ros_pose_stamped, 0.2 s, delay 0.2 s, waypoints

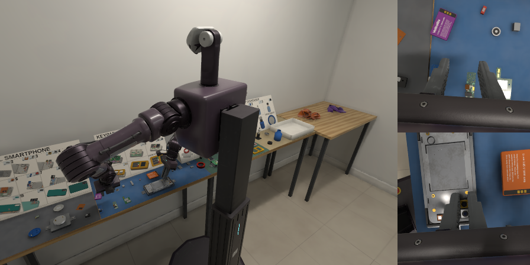R 338 38 844, 10 39 -92, 97 -25 0, 10. L 417 343 875, 45 -11 -88, -25 -97 -1, 39. Base. Camera -496 679 1667, 59 -67 -45, -74 -67 2
right_pose: {position: {x: 0.3378, y: 0.0381, z: 0.8438}, orientation: {x: -0.772, y: -0.601, z: -0.162, w: 0.127}}
right_gripper: {position: 0.0105}
left_pose: {position: {x: 0.4171, y: 0.3433, z: 0.8746}, orientation: {x: 0.963, y: -0.123, z: 0.240, w: 0.028}}
left_gripper: {position: 0.0389}
base: {forward: 0.0000, left: 0.0000, turn_left: 0.000}

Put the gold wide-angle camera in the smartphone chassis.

right_pose: {position: {x: 0.3374, y: 0.0387, z: 0.8354}, orientation: {x: -0.770, y: -0.603, z: -0.165, w: 0.128}}
right_gripper: {position: 0.0092}
left_pose: {position: {x: 0.4166, y: 0.3435, z: 0.8746}, orientation: {x: 0.963, y: -0.123, z: 0.237, w: 0.029}}
